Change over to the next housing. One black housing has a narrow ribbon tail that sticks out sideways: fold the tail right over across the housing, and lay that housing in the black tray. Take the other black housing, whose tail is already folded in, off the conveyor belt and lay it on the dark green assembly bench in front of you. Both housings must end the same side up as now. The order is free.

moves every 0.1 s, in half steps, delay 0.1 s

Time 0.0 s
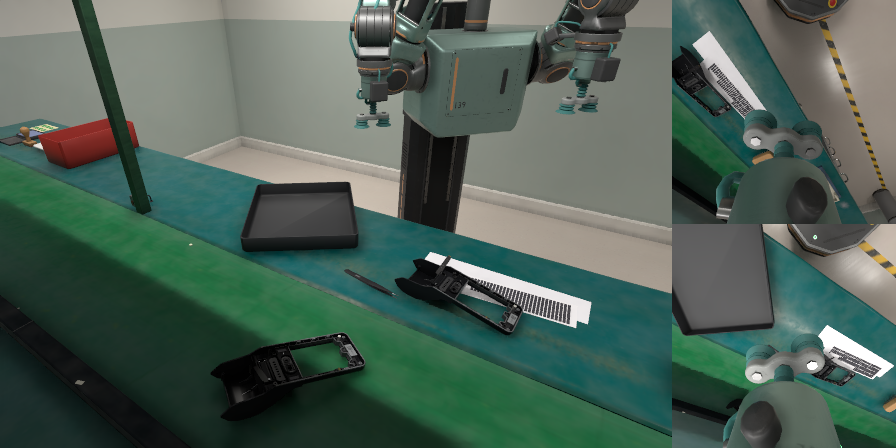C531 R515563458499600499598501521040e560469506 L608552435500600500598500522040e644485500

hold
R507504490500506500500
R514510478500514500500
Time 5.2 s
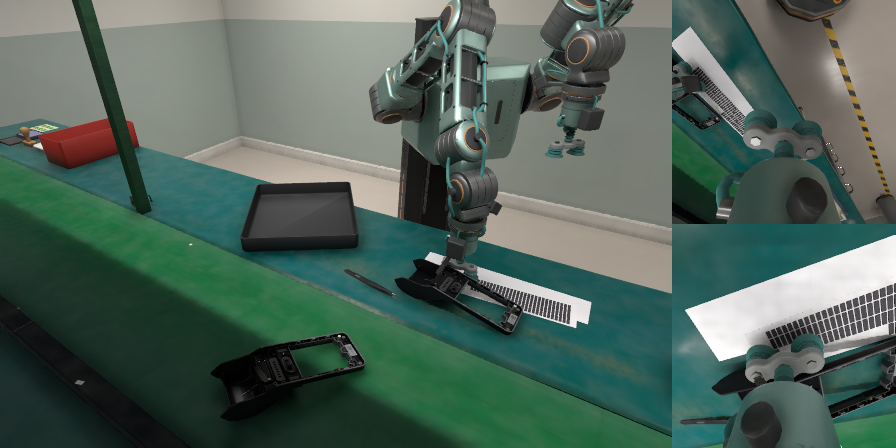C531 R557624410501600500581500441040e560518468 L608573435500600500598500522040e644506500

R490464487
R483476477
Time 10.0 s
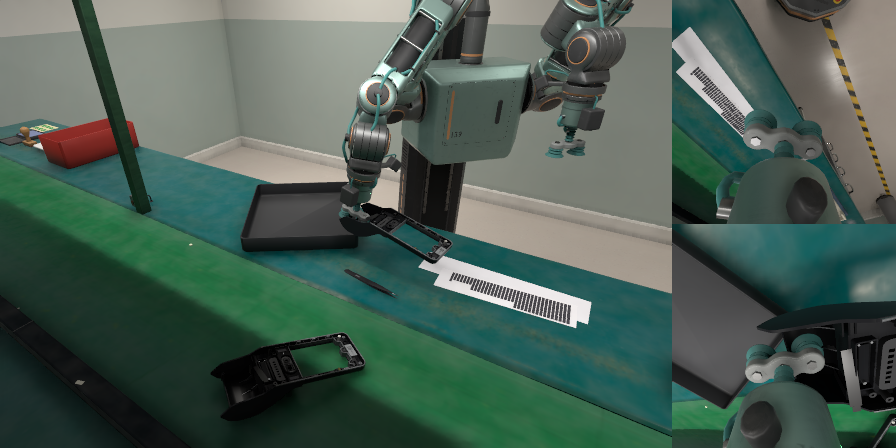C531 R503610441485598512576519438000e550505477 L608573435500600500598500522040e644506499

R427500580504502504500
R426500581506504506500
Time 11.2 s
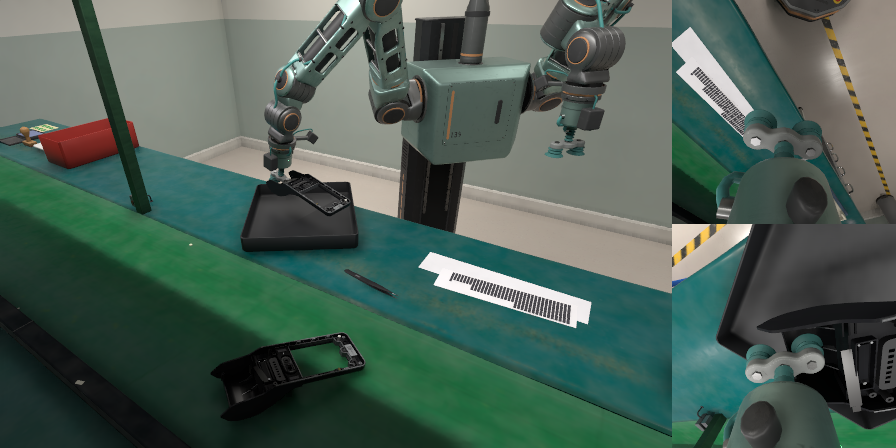C531 R456611491486598514573520434000e515501481 L608573435500600500598500522040e644506499

hold
R500500500506500506500
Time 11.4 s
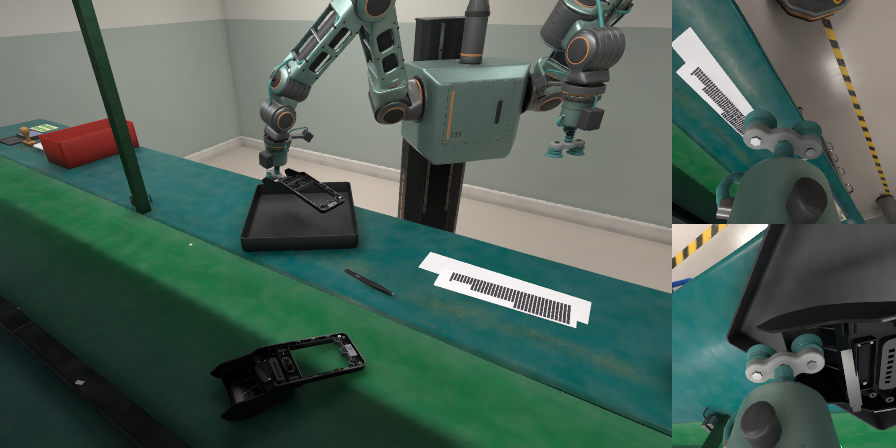C531 R454611494486598514572519434000e513501482 L608573435500600500598500522040e644506499

hold
hold
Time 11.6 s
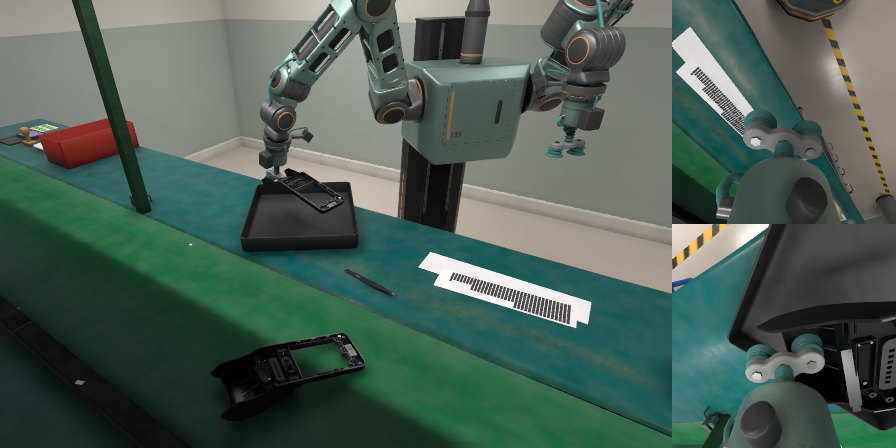C531 R454611494486598515572520434000e513501482 L608573435500600500598500522040e644506499

R499514499503500506500
R500532497
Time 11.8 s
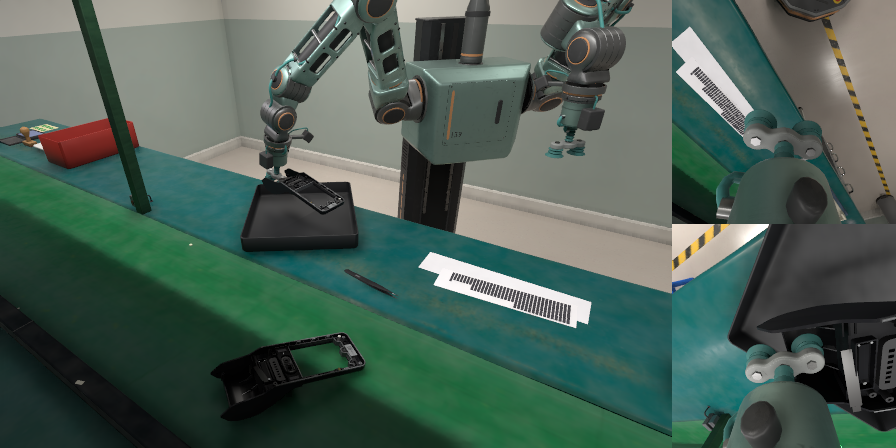C531 R454611494486598515572521434000e513501482 L608573435500600500598500522040e644506500

R499546499504500504500
R499552499
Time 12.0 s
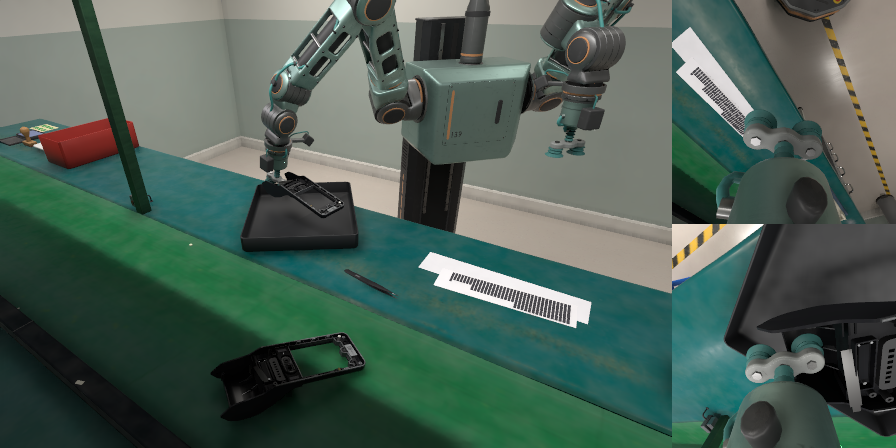C531 R454614493485598515572521434000e512503480 L608573435500600500598500522040e644506500

R500542500
R500526500
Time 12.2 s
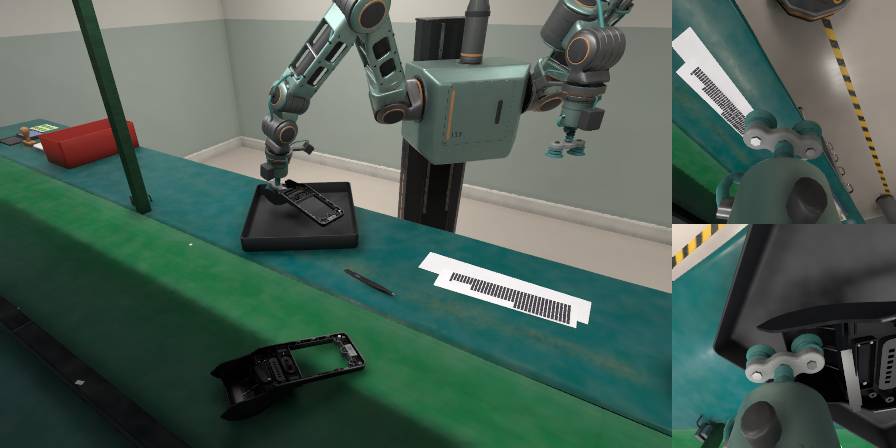C531 R453620493485598515572521434000e508507477 L608573435500600500598500522040e644506500

R501518501
R501516501
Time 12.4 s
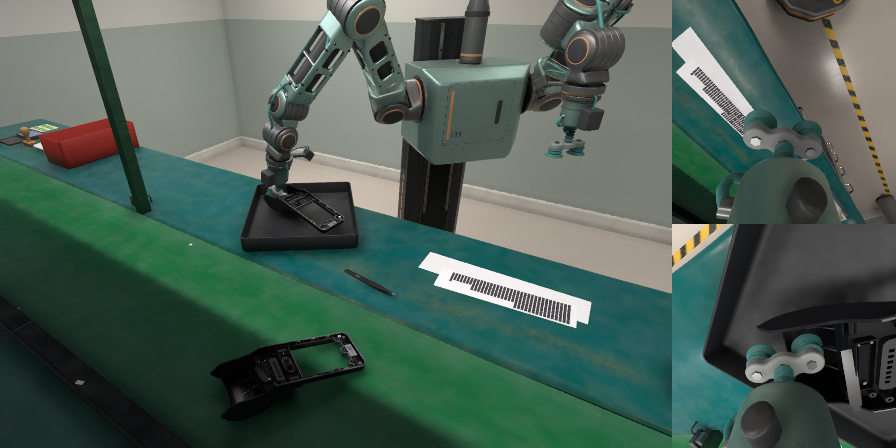C531 R453623493485598515572521434000e506509476 L608573435500600500598500522040e644506499

R499510501504500504500
hold
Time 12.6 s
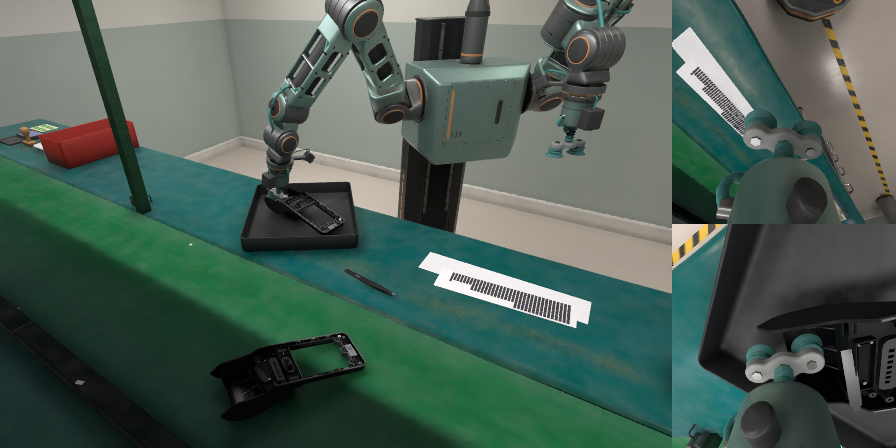C531 R454625493485598515572521434000e505510475 L608573435500600500598500522040e644506500

R500498500
hold
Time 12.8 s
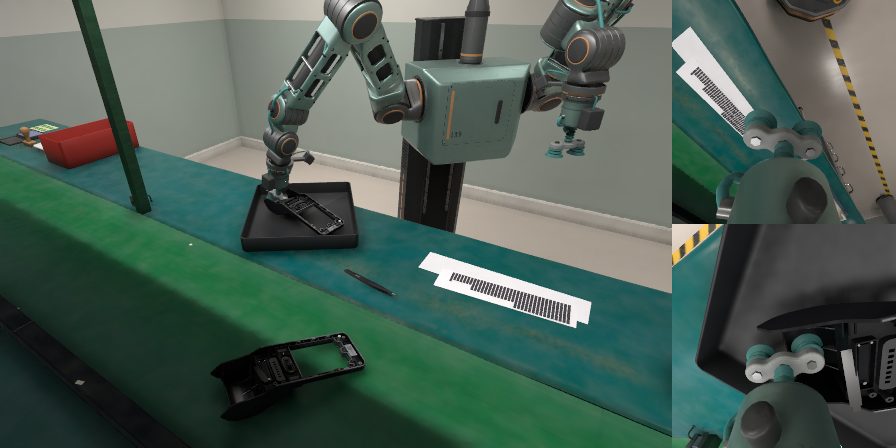C531 R453626493485598515572522434000e505510475 L608573435500600500598500522040e644506499

hold
hold
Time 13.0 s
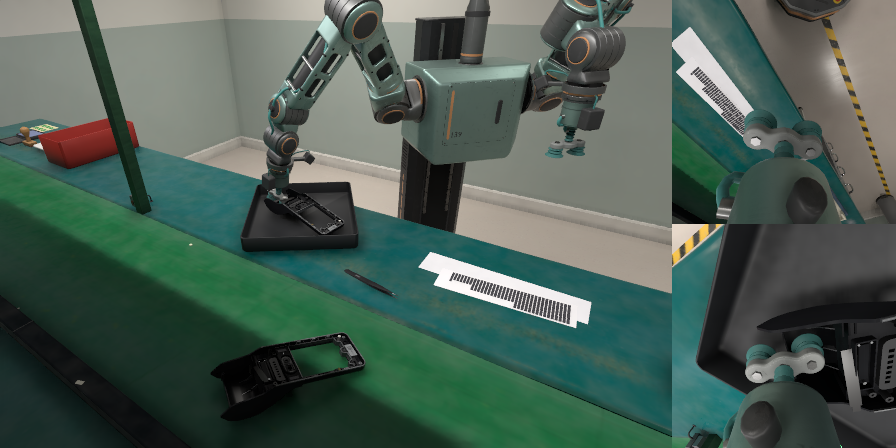C531 R453625493485598515572522434000e505510475 L608573435500600500598500522040e644506500

R500500500500500500530
hold
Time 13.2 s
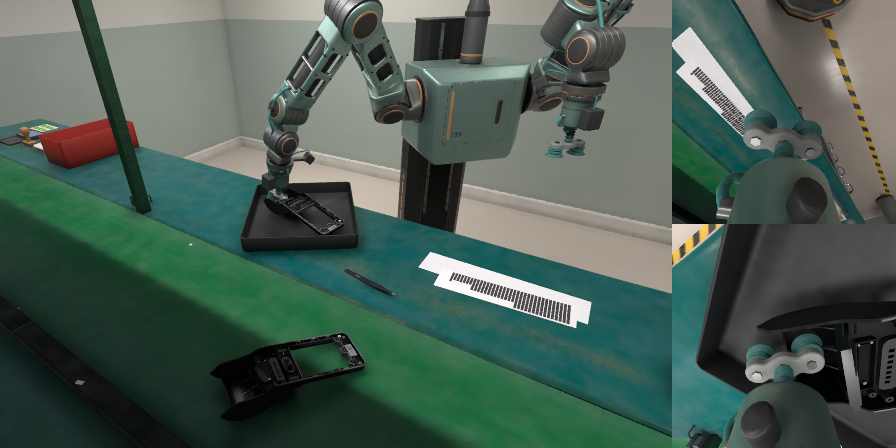C531 R453625493485598515572521434000e505510475 L608573435500600500598500522040e644506500

hold
hold
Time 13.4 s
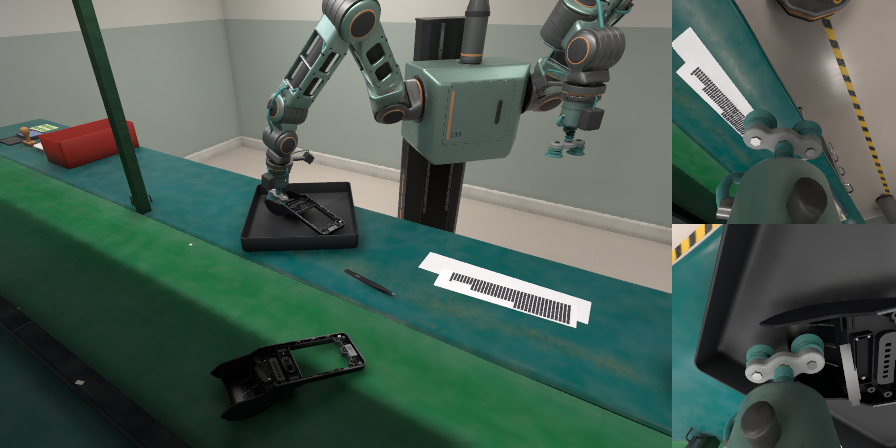C531 R453626493486598514572520434040e504510476 L608573435500600500598500522040e644506499

hold
hold
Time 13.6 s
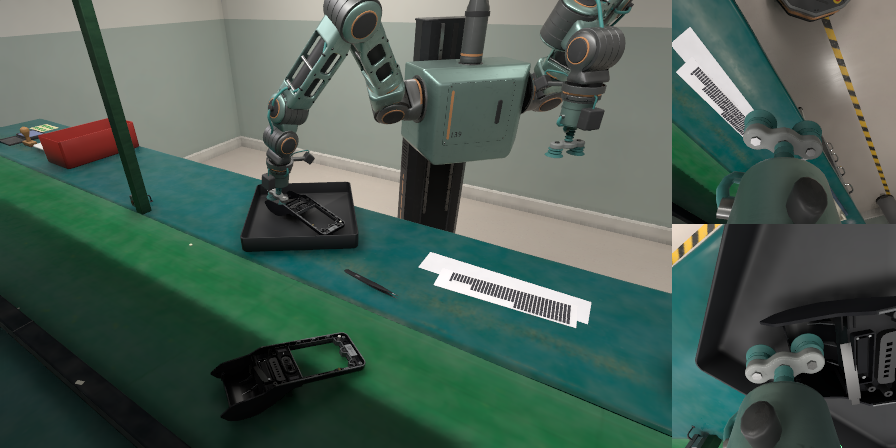C531 R453626493485598515572521434040e505510475 L608573435500600500598500522040e644506500

R500498500
R500496500
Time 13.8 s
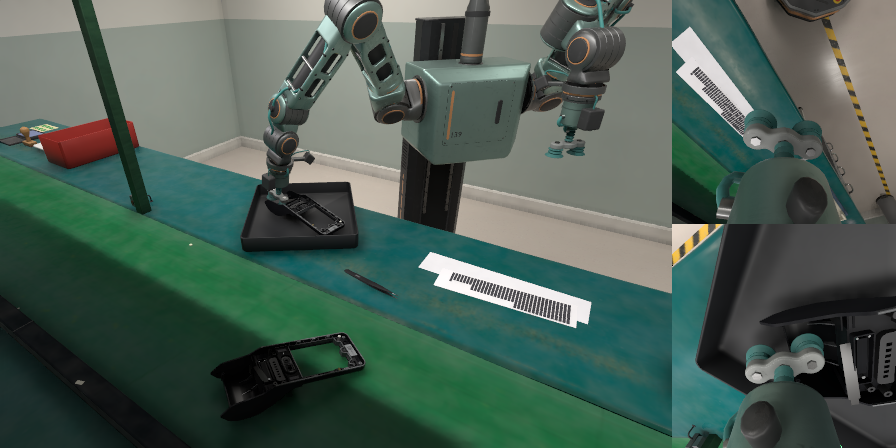C531 R453625493485598515572522434040e505510475 L608573435500600500598500522040e644506500

R500486500
R500472500
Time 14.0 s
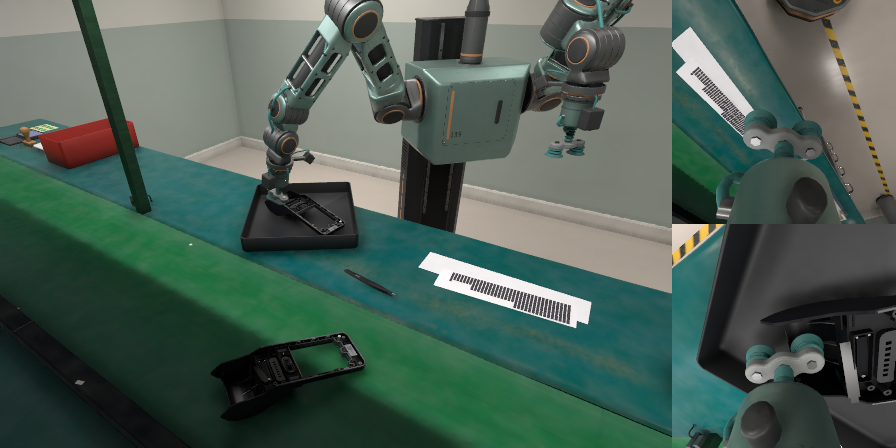C531 R453625493485598515572522434040e505510475 L608573435500600500598500522040e644506500

R500450500499498501500
R501428499497494503500
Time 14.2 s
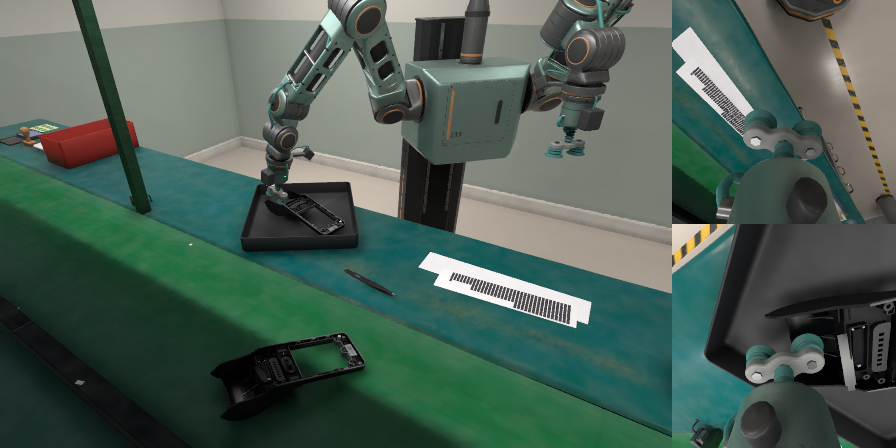C531 R453621493484598515572522434040e507508476 L608573435500600500598500522040e644506499

R502420487496486507500
R500424469493478513500e570466523
